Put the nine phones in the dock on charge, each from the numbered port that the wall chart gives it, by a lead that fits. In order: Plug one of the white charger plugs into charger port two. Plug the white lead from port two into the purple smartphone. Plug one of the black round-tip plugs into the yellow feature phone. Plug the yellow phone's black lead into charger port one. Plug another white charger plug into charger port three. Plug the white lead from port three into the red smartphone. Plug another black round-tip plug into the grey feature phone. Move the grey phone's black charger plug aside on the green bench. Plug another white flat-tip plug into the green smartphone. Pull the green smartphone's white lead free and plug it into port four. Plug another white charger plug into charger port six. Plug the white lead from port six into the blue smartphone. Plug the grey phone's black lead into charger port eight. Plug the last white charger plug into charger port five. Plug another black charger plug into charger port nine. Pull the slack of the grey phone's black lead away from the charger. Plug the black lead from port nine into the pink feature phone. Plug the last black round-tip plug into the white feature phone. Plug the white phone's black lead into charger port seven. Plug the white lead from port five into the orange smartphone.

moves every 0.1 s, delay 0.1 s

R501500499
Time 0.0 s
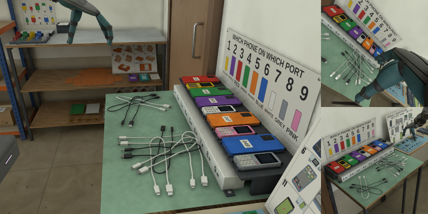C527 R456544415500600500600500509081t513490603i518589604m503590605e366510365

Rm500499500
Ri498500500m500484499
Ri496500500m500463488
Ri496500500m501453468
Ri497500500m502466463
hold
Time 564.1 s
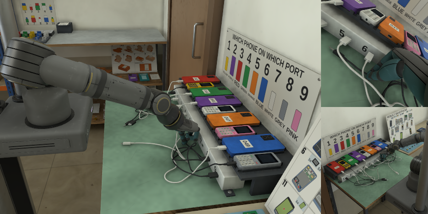C527 R522626423496597525599500515000t512533606i515539604m506537559e436546373

Rm500500497
Rt502510497i501497499
Rt501506498i500501500
R502500498t501510497i501494497m500500501
R502497498t502516495i502487494
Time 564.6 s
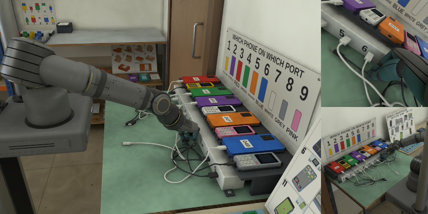C527 R522626422496597525599500515000t512533606i515541605m506537556e436546373

R502494496t502522492i503482491m500500499
R501491494m500500498
R501489492t505521492m500500498
R501489490t504501499i500504501m500501498
R502489490t504500499m500500502
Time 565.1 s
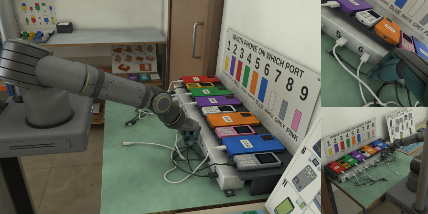C527 R523623420496597525599500515000t508536605i515540604m506537555e434547372

R501490489t504502499i501501500m500499504
R501492492t503506498i501496499
Ri501496499m500500501
hold
Rt502505499
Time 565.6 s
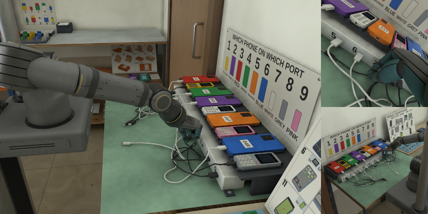C527 R523620417496597525599500515000t510535604i516541605m506536558e432547371

Rt502502499i500501500m500500501
Rt502501499m500500502
R501500500i500502500m500500503
hold
Rt502504499i500501500
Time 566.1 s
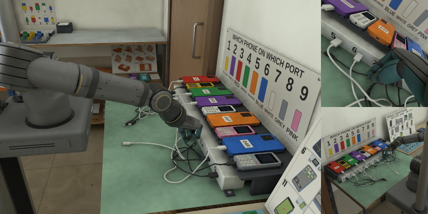C527 R523620417496597525599500515000t510533604i516541605m506536561e432548371

hold
hold
hold
Ri500502500
Rt502503499
hold
hold
hold
hold
hold
hold
hold
hold
hold
hold
Rt501503499
hold
hold
hold
Rm500500499
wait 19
R499502504i501503500
R499504508t501498500i500507502m500500501
R498506511t501492500i499513502m500500502
R498507512t501490500i498515501
R498509511i499511500
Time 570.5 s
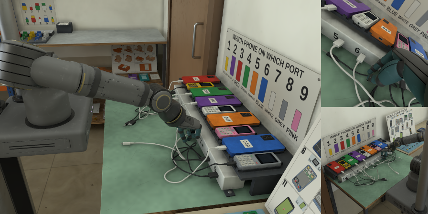C527 R523621420496597526599500515003t511527604i515550607m506536562e433546372

R499510510t501497500i499505498
R499512507
R500511504i499500499
R500509502t501501500i499499500
hold
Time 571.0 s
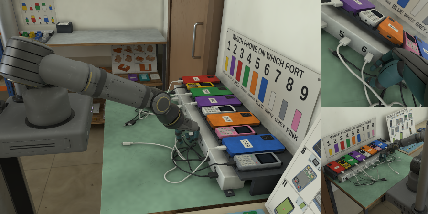C527 R522626422496597525599500515009t512524604i514554605m506537562e436546373

hold
Ri500499500
Rt501503501i500495500
hold
Rt501504500i500495500
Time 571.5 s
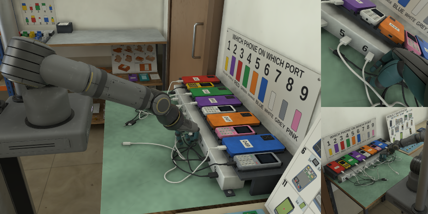C527 R522626423496597525599500515006t512525605i514550606m506537562e436546373

Rt501506500i500495500
Rt501507500i500495500
Ri501494500
Rt501508499i501494499
R501502499t500508499i501494498
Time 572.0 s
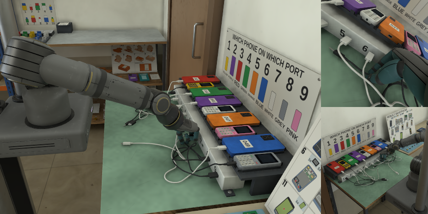C527 R522626423496597525599500515000t513531605i514543605m506537562e436546373

R501501496t500508499
R501501492t500508499
R501501489i500499500
R501501487t500508497i501495498m500500499
R501501487t500511496i502490497m500500497
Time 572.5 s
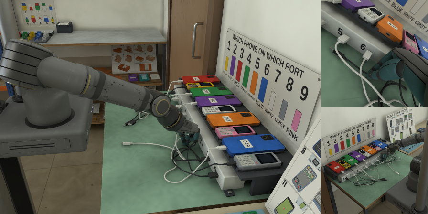C527 R522626420496597526599500515000t513535606i514544606m506537562e434547372

R501501487
R501501487m500500497
R501501487m500500497
R500498489
R500495493m500500497
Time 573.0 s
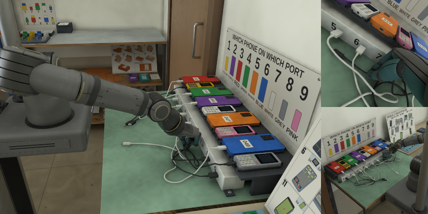C527 R522626415496597526599500515000t513535605i515543606m506537557e432550370

R500492496
R500491498m500500498
R500493499m500500498
Rm500501498
hold
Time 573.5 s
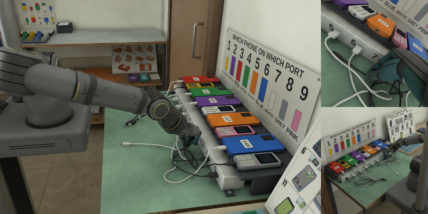C527 R522623414496597525599500515000t513536605i515543606m506537554e430550370

hold
hold
hold
hold
hold
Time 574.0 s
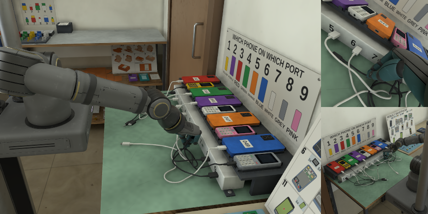C527 R522623414496597525599500515000t513536605i515543606m506538553e430550370

hold
hold
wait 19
R500500505t501509497i501492497
R499499509t500501498i499499499m500499504
R498499513t500493499i499506500m500500505
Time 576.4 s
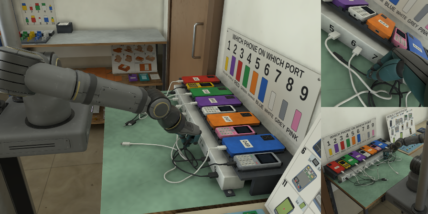C527 R522623415496597525599500515000t513535605i516543606m506538553e431549370

R498499513t500491500i499509500m500498507
R498500513t500492500i499508500m499500506
R498500513i498505500
R498503512
R498505510m500500501
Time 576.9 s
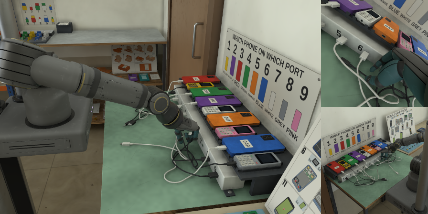C527 R521623420496597525599500515006t513526605i513552605m505537562e433545372

R499508508
R499510505e507496504
hold
hold
hold
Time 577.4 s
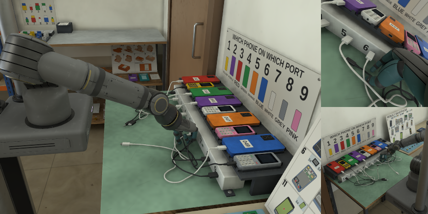C527 R521626422496597526599500515006t513526604i513552605m505537562e435544374

R501501500t500503500i500497500
Rt500505500i501495500
Ri501495500
Rt500505500i501494500
Rt499505500i500495500
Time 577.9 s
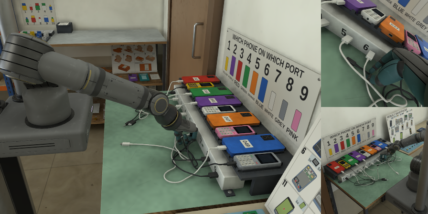C527 R521626422496597525599500515000t513529605i514547606m505537562e435544374

Rt499506499i500494499
Rt500507499i501494498
R502501496t500506500i501495499
R503501493t500506500
R504501489t499507499
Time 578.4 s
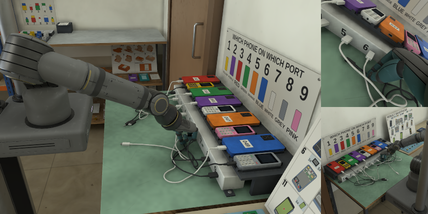C527 R521626422496597525599500516000t514533606i514542605m505537562e435544374

R504501487t498507498i500497499
R504501487t499508497i501495498m500500499
R504501487t499511496i501491497m500500497
R504501488
R505501487m500500497
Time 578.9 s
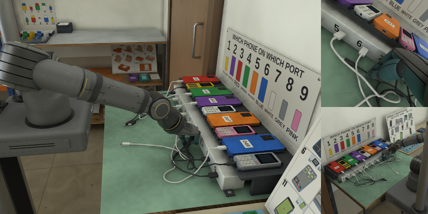C527 R523626417496597526599500516000t514536605i514544606m505537560e433548371

R505501487m500500497
R504500488
R503497491m500500497
R502494494
R502491497t500509497i501492497m500500498
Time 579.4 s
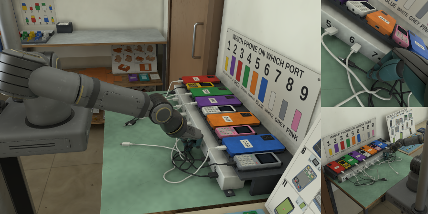C527 R524625413496597526599500515000t512536605i514543606m505537556e432551370

R501490499t501509497m500501498
hold
R500496500t502512497i502491497
Rt502514496i502490496m500500499
Rt501514496
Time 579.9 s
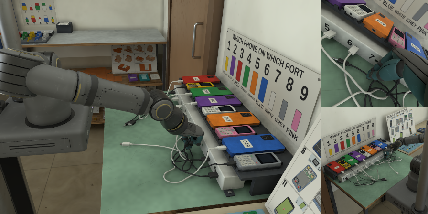C527 R524623412496597525599500515000t512535606i515542605m505538554e431550370

Rt501514496i501489496
hold
Rm500500499
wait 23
R500500504t502511496i502490496m500500501
R499501508500499500500t501503499i500498499m500500503
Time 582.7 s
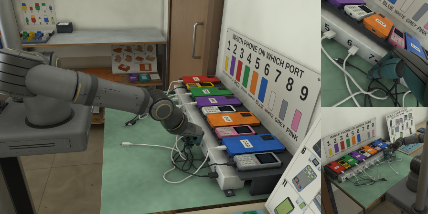C527 R524623413496597526599500515000t512536606i514543606m505538553e431550370

R499502512500498500500t501493499i499506500m500498506
R499502513t501490499i499508500m500500506
R499503513500498500500
R499503513500498500500m500501503
R498504512
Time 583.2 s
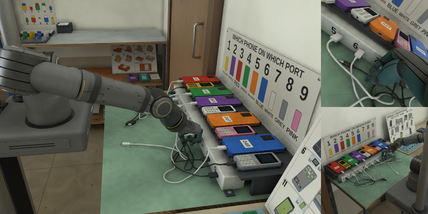C527 R523624418496597525598500518005t513527605i513551606m505538560e433549371

R498505510
R498505509m500499501
R498504509
R498503508
R498503508
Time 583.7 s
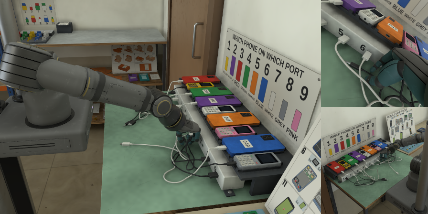C527 R522626421495597525598500519006t513526604i513552606m505537562e435547372

R498502508
R498501507
R499501505i500501500
hold
hold
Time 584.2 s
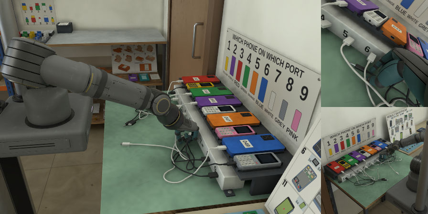C527 R522626424495597525598500518006t513526604i513552606m505537562e436546373

Rt500503500i500496500
Rt500505500i500494500
Ri500494500
Rt500505500i501493500
Rt500505500i501493499
R501501500t500506500i501493498
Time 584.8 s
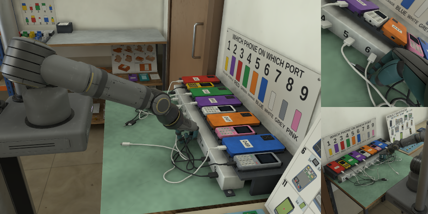C527 R522626424495597525598500519000t513530605i514545606m505537562e436546373

Rt500506499i501495498
Rt500508499
Rt500508499
Rt500508499i500499500
Rt500508499
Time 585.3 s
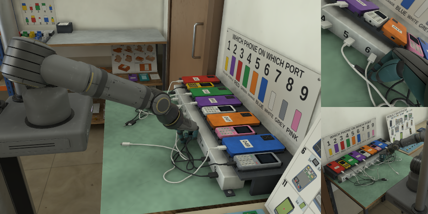C527 R522626424495597525598500519000t513533606i515541605m505537562e436546373

Ri500497499
Rt500510497i500497499
Rt501514496i501493498m500500499
Rt502517494i502490496m500500497
Rt502516495
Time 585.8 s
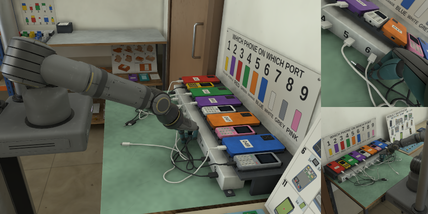C527 R522626424495597525598500519000t512535606i514542605m505537561e436546373

Ri502489496m500500497
Rm500500497
hold
R501501497m500500497
R502500493
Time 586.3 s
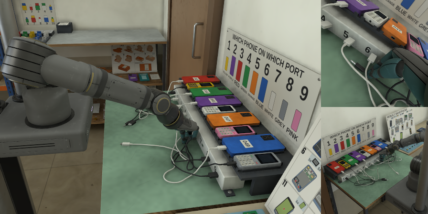C527 R522626424495597525598500519000t512536606i516542605m505537557e436546373

R503499489m500500497
R503499486
R503499485i500490496m500500498
R504500483t503511497i500493497m500500498
R504500482t503509498i500495498m500500499
